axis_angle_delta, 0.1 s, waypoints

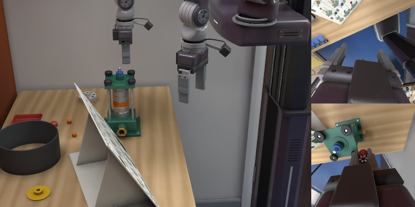R 444 -128 252, 0 0 -100, -2 -100 0, 27. L 265 334 318, 0 1 -100, -57 -82 0, 94. Base. Camera 458 1505 855, -7 -90 -44, -100 8 -1

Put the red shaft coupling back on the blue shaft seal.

right position: 2.1 4.2 2.2; rotation: 0.86 0.51 -0.01 0.4; gripper: 0.0
left position: 0.0 0.1 0.0
base: 0.0 0.0 0.0
